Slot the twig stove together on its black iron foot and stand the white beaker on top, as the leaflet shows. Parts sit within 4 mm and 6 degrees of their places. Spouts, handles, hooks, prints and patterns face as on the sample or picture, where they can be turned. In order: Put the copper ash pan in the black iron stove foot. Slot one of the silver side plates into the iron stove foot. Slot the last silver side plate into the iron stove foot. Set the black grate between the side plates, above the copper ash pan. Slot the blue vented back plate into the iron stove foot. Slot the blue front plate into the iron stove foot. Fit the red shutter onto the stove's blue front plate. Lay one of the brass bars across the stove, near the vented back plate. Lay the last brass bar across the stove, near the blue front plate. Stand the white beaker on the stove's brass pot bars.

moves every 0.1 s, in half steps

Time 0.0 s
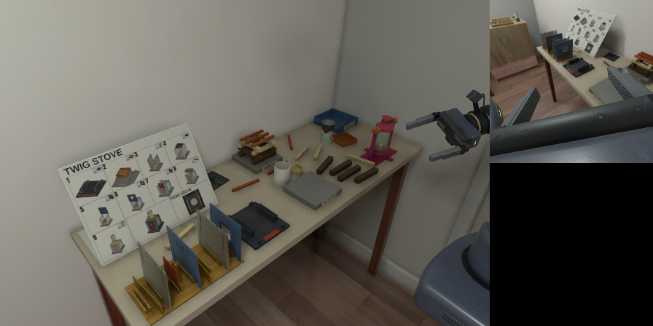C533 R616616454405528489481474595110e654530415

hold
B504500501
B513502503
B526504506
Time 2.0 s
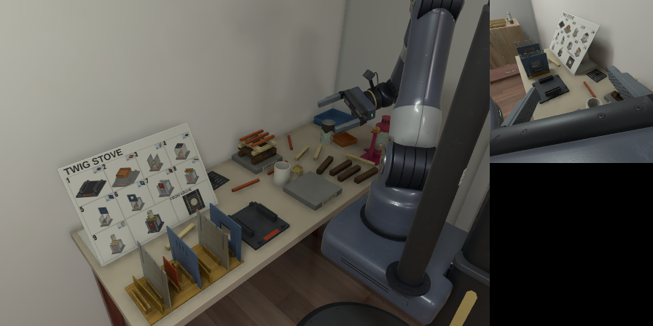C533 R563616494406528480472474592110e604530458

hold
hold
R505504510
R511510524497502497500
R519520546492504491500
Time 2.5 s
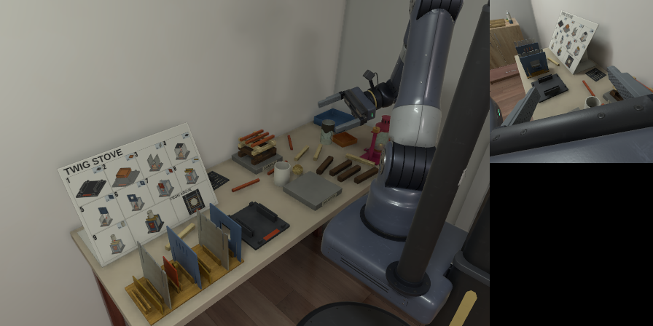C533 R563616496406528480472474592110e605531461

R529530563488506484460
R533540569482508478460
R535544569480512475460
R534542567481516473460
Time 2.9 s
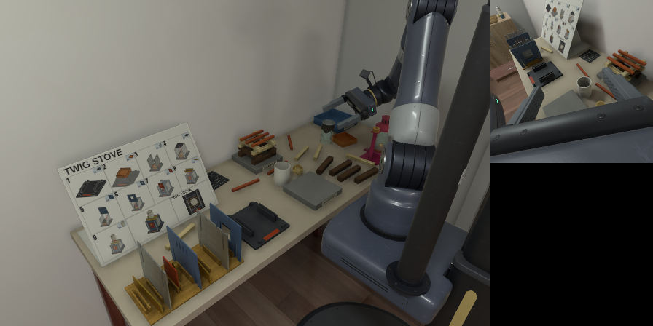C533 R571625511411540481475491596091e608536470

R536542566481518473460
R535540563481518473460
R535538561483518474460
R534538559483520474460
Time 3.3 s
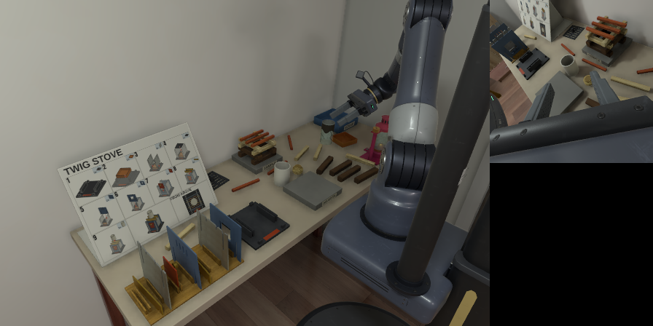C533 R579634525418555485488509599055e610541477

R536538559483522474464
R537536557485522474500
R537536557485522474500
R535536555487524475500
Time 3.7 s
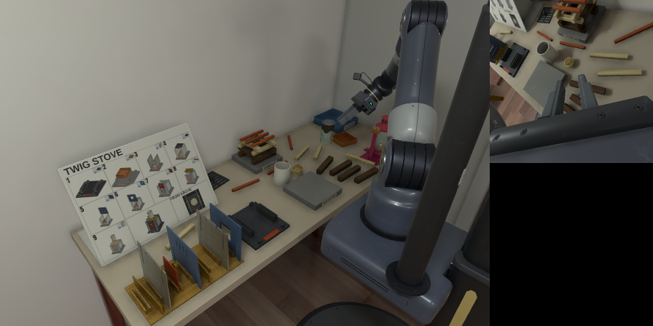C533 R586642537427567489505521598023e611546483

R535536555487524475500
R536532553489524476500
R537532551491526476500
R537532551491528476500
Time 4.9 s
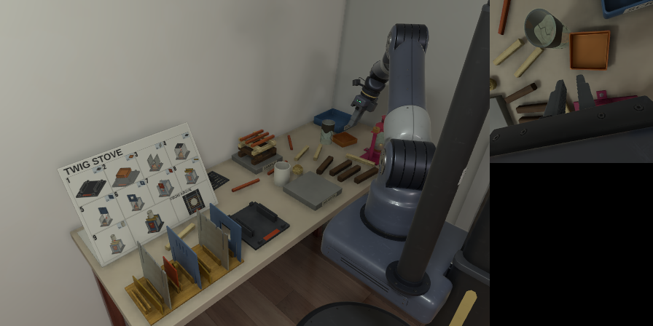C533 R611663573472596506573517566019e611562498

R530530553504530480500
R525540554505528483500
R519548548507524485500
R510544530505514491500
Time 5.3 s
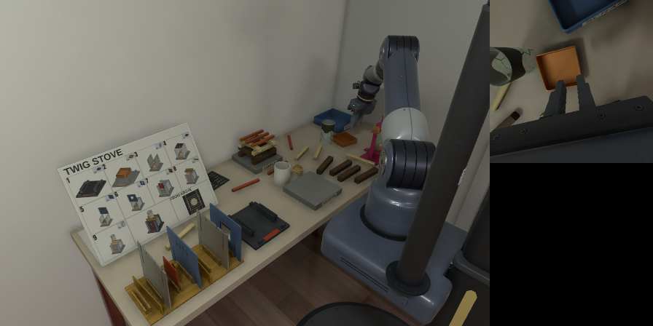C533 R616671583486598512586506551019e610572504

R502530513504506495500
R499514502
hold
hold
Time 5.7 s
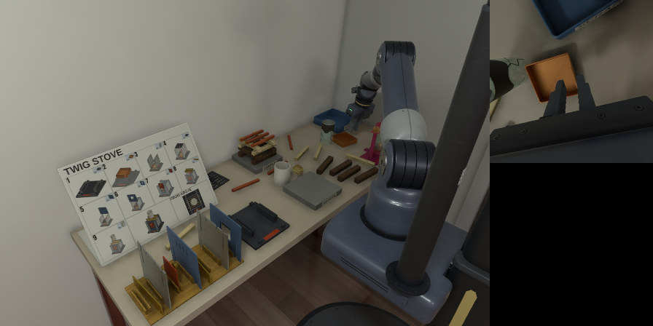C533 R617677586490598515588502547019e609575505

hold
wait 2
R501496498
R499496496
hold
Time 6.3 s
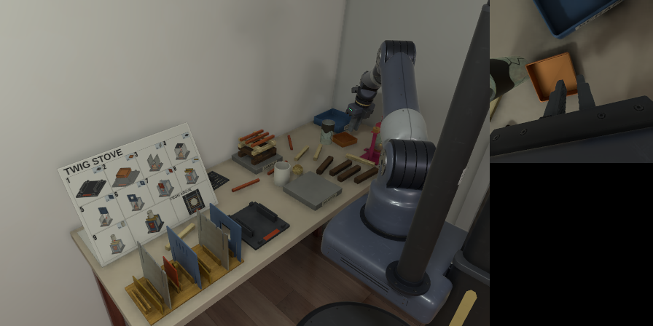C533 R617676586490598515588502547019e609574505

hold
hold
R502506501
R503516503
R503526503
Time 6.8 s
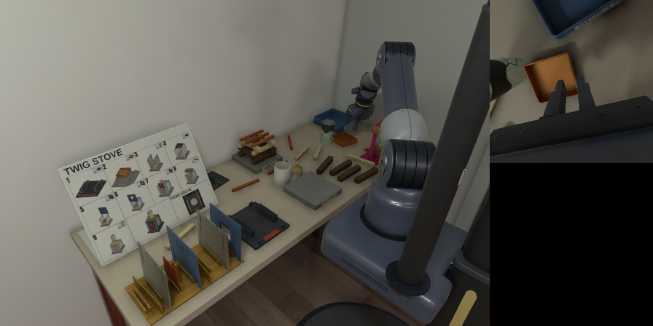C533 R617677586490598515588502547019e609576506

R503532505
R501534504
R499530504
R496526501
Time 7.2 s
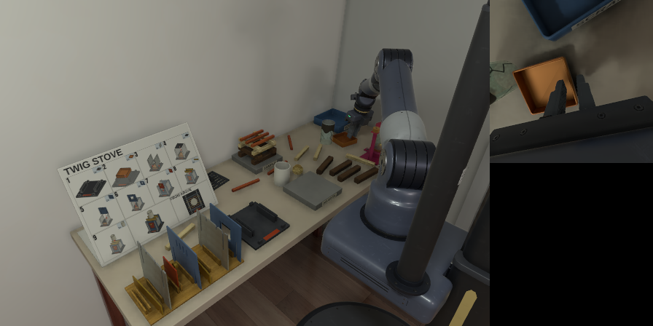C533 R618685587490598515588502547019e610582508

R497518501
R498508499
hold
R498506499500500500481
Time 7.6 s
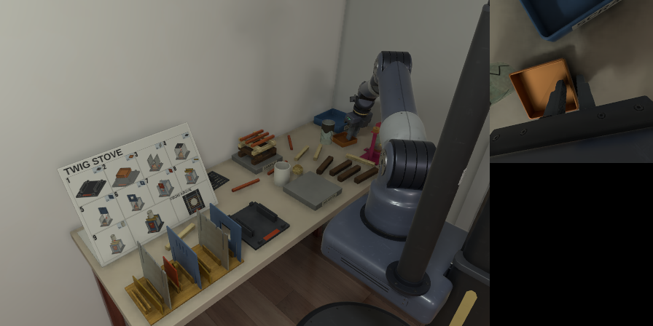C533 R617687588490598515588502547019e610583509

hold
hold
hold
hold
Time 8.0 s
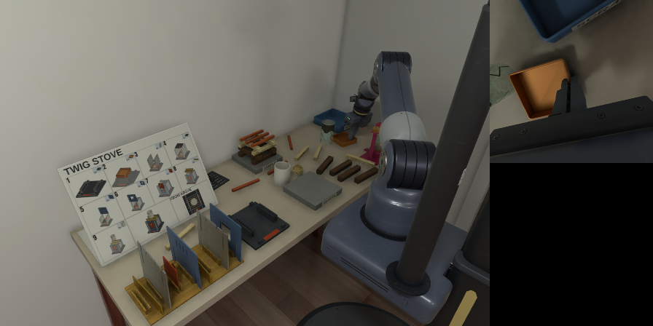C533 R617687588490598515588502547002e610583509

hold
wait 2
R499494496
R499476496
R499442497
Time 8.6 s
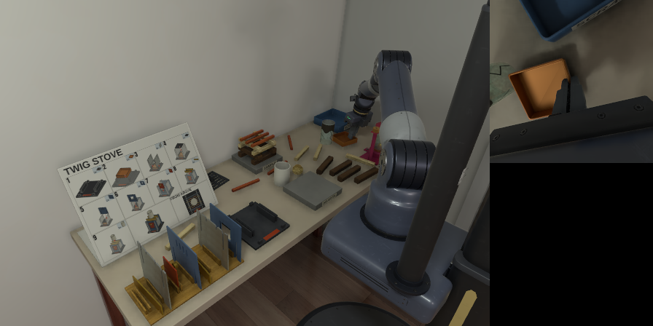C533 R617685588490598515588502547002e610582508

R499414497
R497396497
R494392492499498502500
R479402475499490502500
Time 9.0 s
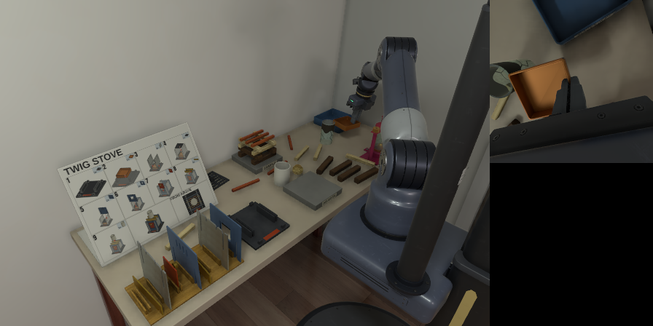C533 R617665588490598515588502547002e609570503

R458420452499482502500
R443452434500476500500
R434486423500470500500
R427504417500468500500
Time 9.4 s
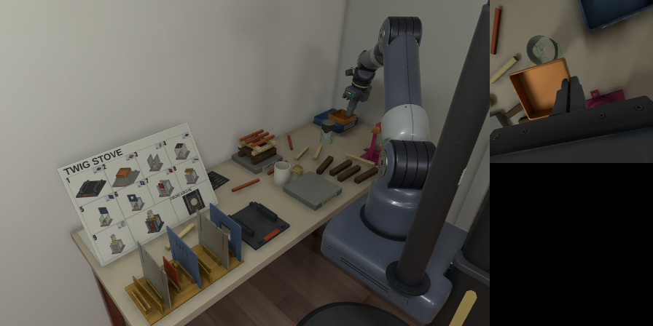C533 R605654575487598513578502562002e603555493

R428506415500468500500
R426508414497466501500
R426508414497466501500
R427508417500468500500
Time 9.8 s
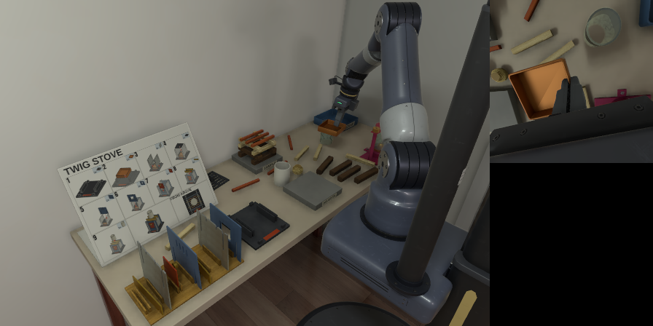C533 R589656557484598509560502580002e596545485

R429508417500468500500
R430508415499468502500
R428508415499468502500
R429508417497468501500
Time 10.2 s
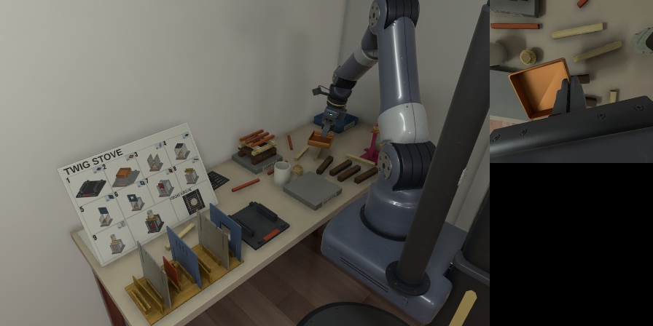C533 R575658542483598506542502591002e589539477

R427508417498466499500
R429506417500466500500
R431506418499468502500
R429508417497468501500
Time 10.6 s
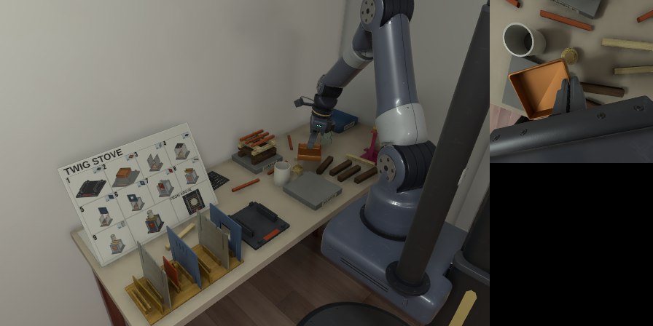C533 R557660522482598501515502599002e582536470

R429508417497468501500
R431508418499468502500
R430508415499468502500
R429508417498468499500
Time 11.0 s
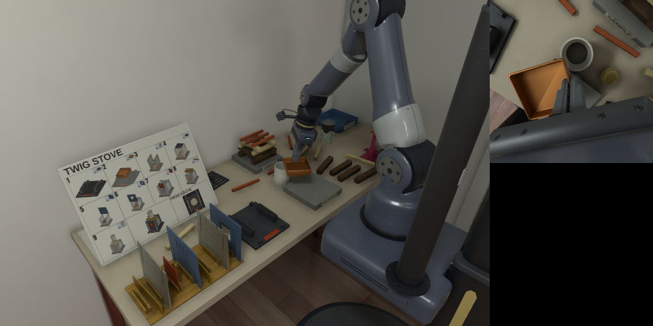C533 R541663504482598496490502599002e574534463

R429506417498468499500
R431506418499468502500
R431508418499466502500
R431508420497468501500
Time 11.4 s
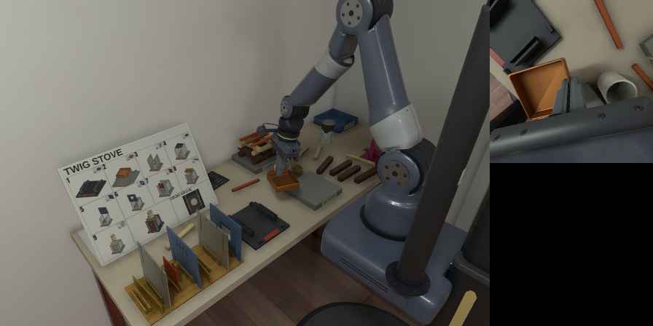C533 R525665486484598492465502594002e565534457

R429506419497468501500
R429506419497468501500
R431510420500468500500
R438518429500470500500
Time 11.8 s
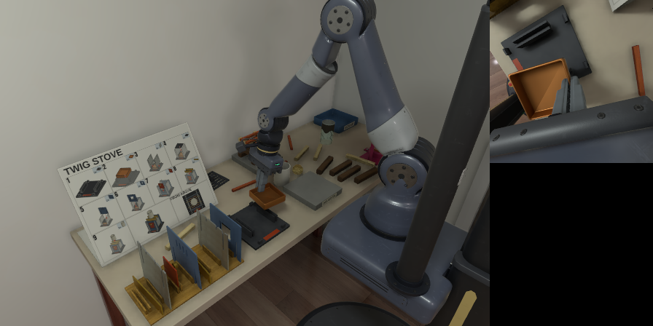C533 R509667468486598488444502583002e554536450

R447526440497474501500
R469528465497486501500
R487526488
R498514499
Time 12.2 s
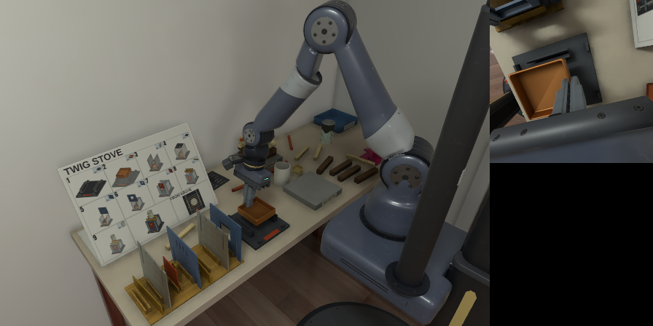C533 R501673459488598486434502575002e546541448

R502504501
hold
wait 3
R503498503
hold
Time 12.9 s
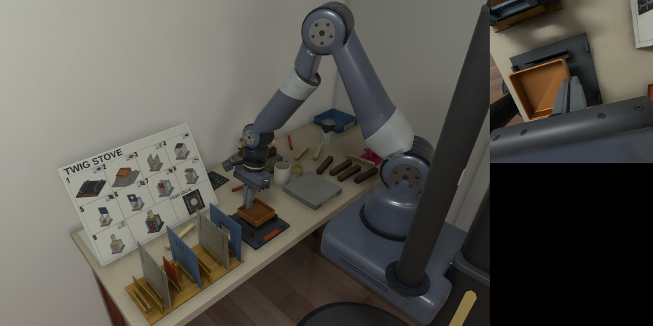C533 R501674459487598486434502575002e545542449

hold
hold
R503504505
R501512509501498498500
R501516509
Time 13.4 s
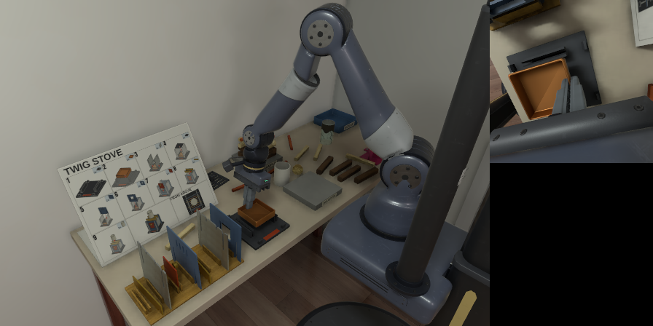C533 R501676461488598486434503575002e544543450

R503518505
R503516503
R502516501
R501522498500500500500
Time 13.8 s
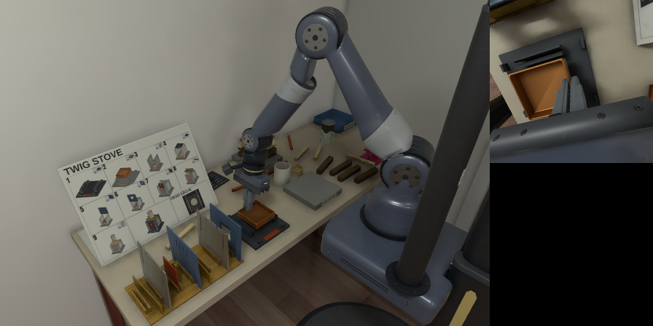C533 R501678462489599487434502575002e542544451

R501530498
R501536498
R503540497
R503540497
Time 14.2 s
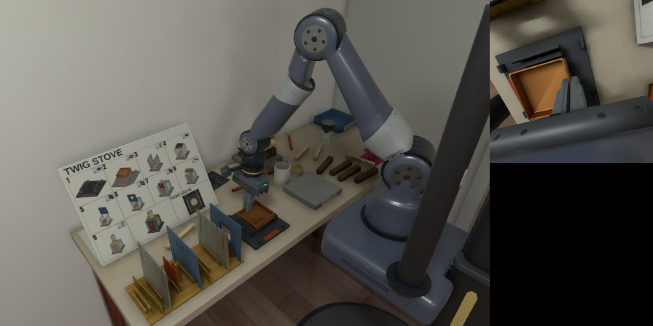C533 R501679462491599490434501575002e541545450

R503538497
hold
hold
R503522497
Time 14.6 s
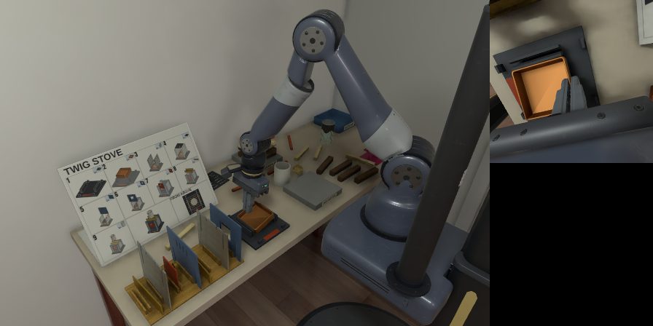C533 R501680462491599490433502575002e540546451

R503510497492500506500
R501496498491500508500
R503484499489500509500
R502478501487500515500
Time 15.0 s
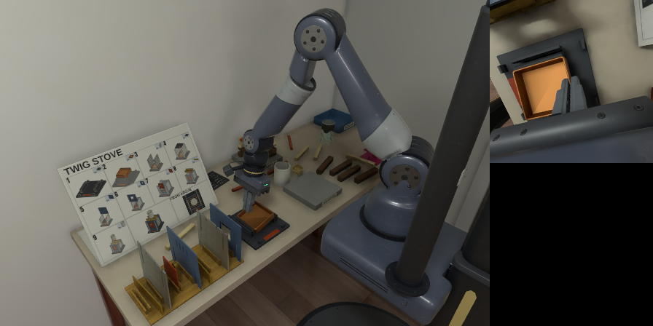C533 R501679462486598484433502574002e543545452

R500478500484500518500
R499482502486500517500
R499488502490500512500
hold
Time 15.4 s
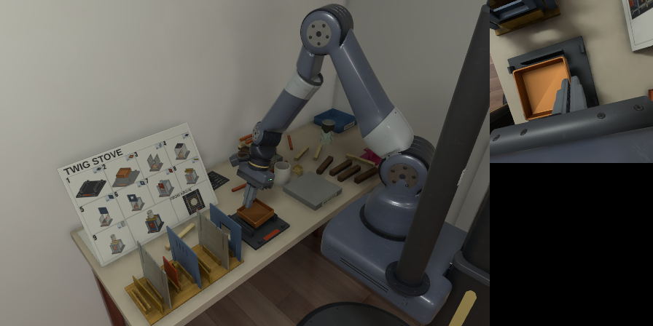C533 R501676462475594476433501574002e546544455

hold
hold
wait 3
R503500499
hold
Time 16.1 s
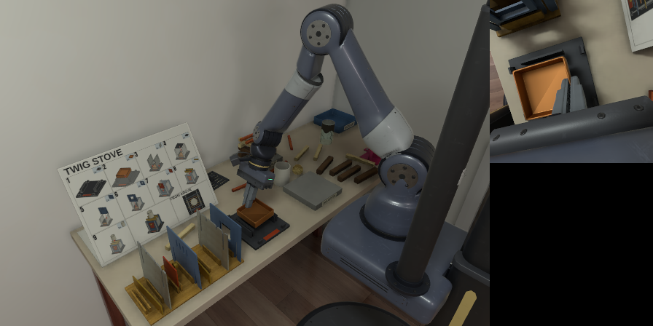C533 R501676462474593475433501574002e546544456

hold
hold
R503498499497500503500
R503500499491500508500
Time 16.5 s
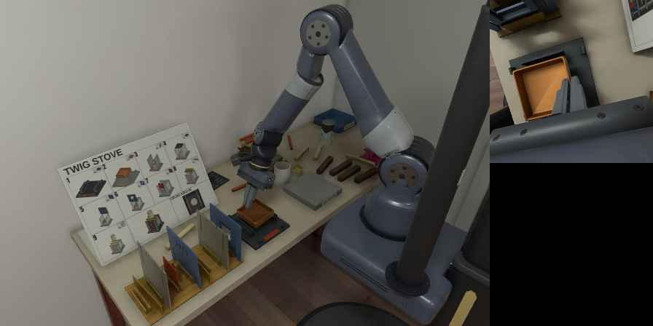C533 R501676461473593474433501574002e546544456

R504506501491500508500
R503510503494500506500
R502514501496500505500
R503516499
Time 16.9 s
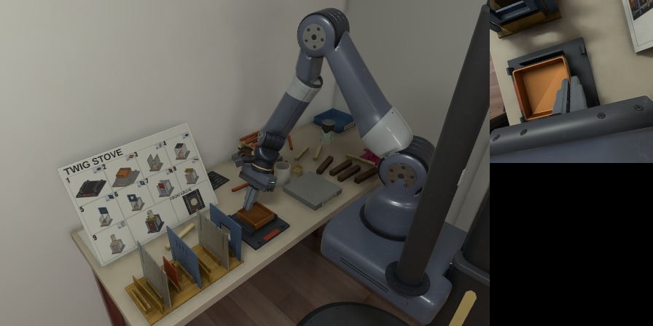C533 R501679461468590470433501574002e545546460

R503518499
R503518499
R502516501
R502514501
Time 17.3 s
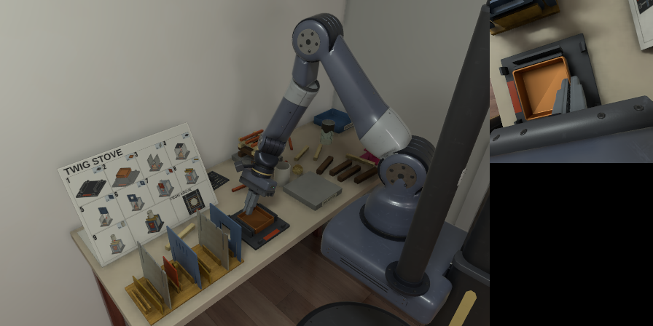C533 R501683461468590470433501574002e543549461

R502508501
hold
hold
R503500499498500499512
hold
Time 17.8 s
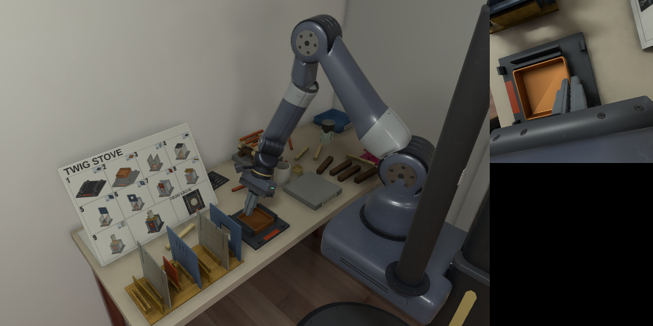C533 R501684461468590470433502574007e542550462

hold
hold
R504496501
R507484504
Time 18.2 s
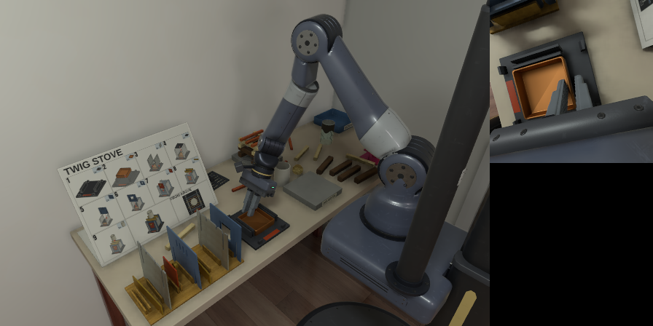C533 R501683462469590469433502574014e542550462

R510466507
R514446509502498501500
R511428504503492499500
R507418492506486494500
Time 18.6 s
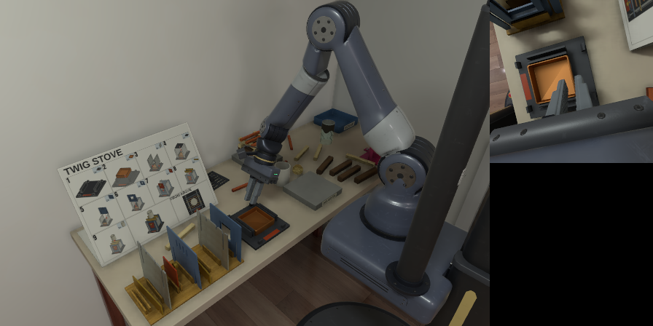C533 R503670463471591470430502572014e550542458

R500422479511478491500
R497438470514472490500
R495452467514470490500
R494464467516468490500
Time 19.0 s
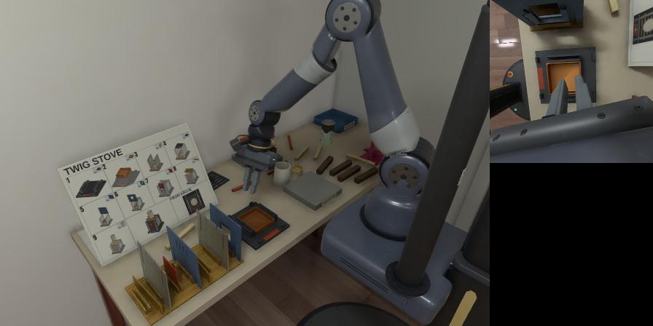C533 R502657457484595475417501556014e557534446

R492474466516468490500
R489480467515468492500
R489484467517468493500
R490486465518468495500
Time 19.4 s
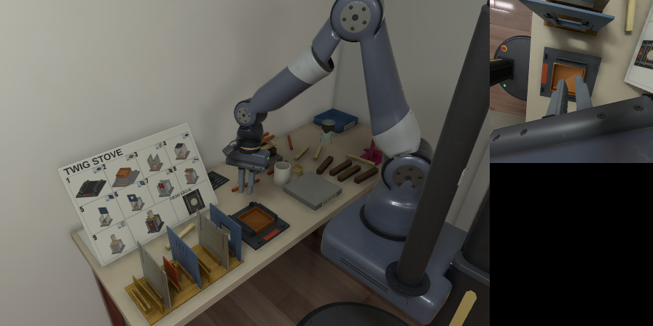C533 R500653449495599485406501534014e557532439

R490488465518470495506
R489490467518470495500
R487492467518468497500
R487492467517468499500
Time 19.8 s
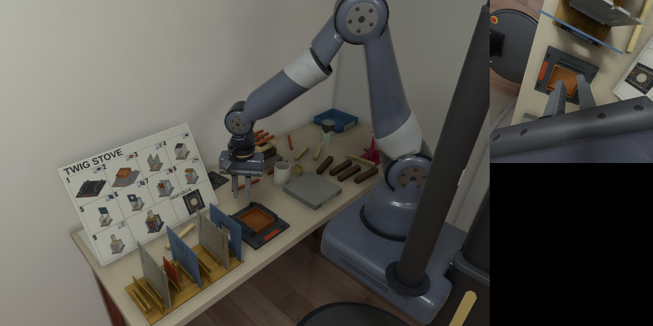C533 R496651442500600499401500510020e556532432

R487490467519468500500
R487490469518470502500
R485490468518470503500
R485490468518468503500
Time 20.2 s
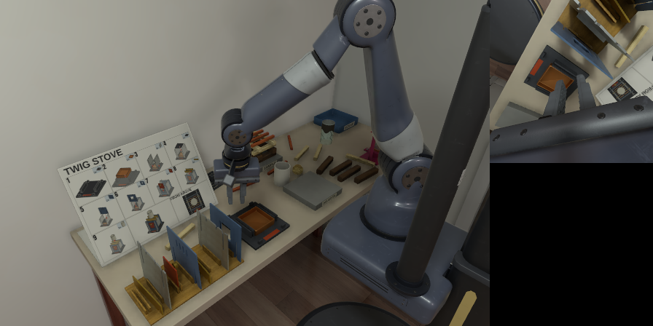C533 R493649435498599513401500487020e556532425

R485490468518468503500
R483490467517470505500
R483490466519470508500
R483488466518468510500
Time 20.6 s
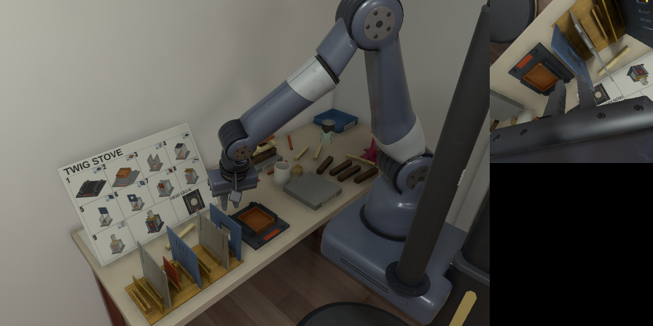C533 R489647427489596526407499463020e556531420

R485488468516468509500
R483490467516470509500
R480496469516470509500
R477504472515470511500
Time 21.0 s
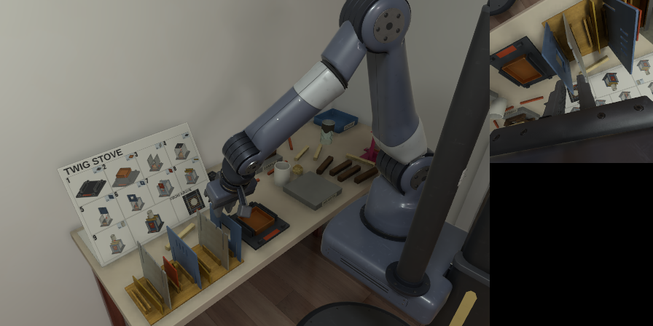C533 R484646420476591533418499442020e557531415

R478512483510476509500
R483520495505486506500
R491518503
hold
